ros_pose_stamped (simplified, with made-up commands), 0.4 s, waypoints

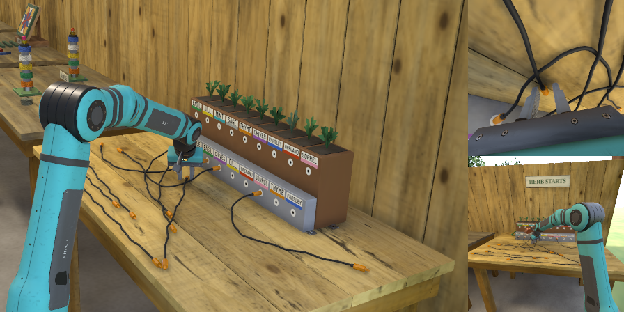R 649 563 839, 21 43 -88, -90 43 0, 27. Base. Camera -48 -1141 1547, 43 84 -32, 90 -44 5
pose: {position: {x: 0.6492, y: 0.5628, z: 0.8388}, orientation: {x: -0.517, y: 0.819, z: 0.132, w: 0.211}}
gripper: {position: 0.0270}
base: {forward: 0.0000, left: 0.0000, turn_left: 0.000}

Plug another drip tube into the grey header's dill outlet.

pose: {position: {x: 0.6495, y: 0.5630, z: 0.8396}, orientation: {x: -0.517, y: 0.819, z: 0.132, w: 0.211}}
gripper: {position: 0.0000}
base: {forward: -0.0001, left: 0.0000, turn_left: 0.000}
